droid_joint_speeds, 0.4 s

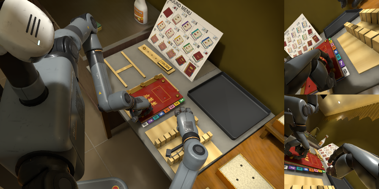R joints 38 31 -67 80 -36 30 76, 482 137 153, 5 64 -77, 5 77 64, 12, tips 17 32 123, 25 61 125, 6 61 124, -14 61 121. L joints 17 74 -84 132 -8 -80 124, 343 248 40, -1 1 -100, -84 -54 1, 5, tips 17 -30 108, 25 -58 110, 6 -45 63, -14 -42 57. Torso joints 800. Base. Camera 261 -395 1042, 8 61 -79, 99 -13 -1

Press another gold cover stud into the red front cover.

[0.00, 0.00, 0.00, 0.00, 0.00, 0.00, 0.00, 0.87, 0.000, 0.000, 0.000, 0.000, 0.000, 0.000, 0.000, 0.000, 0.000, 0.000, 0.000, 0.000, -0.01, -0.02, 0.00, -0.03, -0.01, 0.02, 0.00, 1.00, 0.000, 0.000, 0.000, 0.000, 0.000, 0.000, 0.000, 0.000, 0.000, 0.000, 0.000, 0.000, 0.000, 0.000, 0.000, 0.000]
